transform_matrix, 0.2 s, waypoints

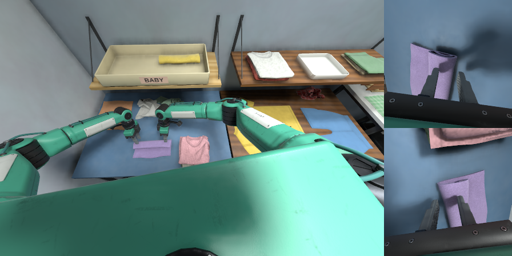R 509 89 46, -29 13 -95, -94 14 30, 34. L 529 271 46, -30 -4 -95, 94 -15 -29, 34. Base. Camera 122 -10 806, 49 -9 -87, -18 -98 0
right matrix: -0.167 -0.943 -0.287 0.509 -0.983 0.136 0.125 0.089 -0.079 0.303 -0.950 0.046; gripper: 0.034
left matrix: 0.136 0.945 -0.298 0.529 0.988 -0.153 -0.036 0.271 -0.079 -0.289 -0.954 0.046; gripper: 0.034
base: 0.000 0.000 0.000

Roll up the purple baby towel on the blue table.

right matrix: -0.170 -0.931 -0.323 0.511 -0.982 0.135 0.131 0.088 -0.078 0.340 -0.937 0.037
left matrix: 0.137 0.932 -0.335 0.530 0.987 -0.158 -0.037 0.270 -0.088 -0.326 -0.941 0.037
base: 0.000 0.000 0.001
